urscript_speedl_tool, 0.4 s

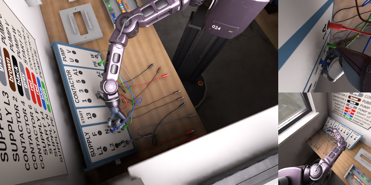R -81 838 120, -28 16 -95, 75 65 -12, 0, tips 11 33 88, 15 52 92, 5 37 53, -8 36 47, -18 35 43. Base. Camera 958, 4 94 34, 100 -4 0

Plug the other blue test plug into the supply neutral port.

speedl(in_tool([-0.009, 0.008, -0.005, 0.00, -0.04, -0.01]), a=5)
rq_move(255)
set_thumb([0.000, 0.000, 0.000])
set_index([0.000, 0.000, 0.000])
set_middle([0.000, 0.000, 0.000])
set_ring([0.000, 0.000, 0.000])
set_little([0.000, 0.000, 0.000])
set_base([0.001, -0.001, -0.002])
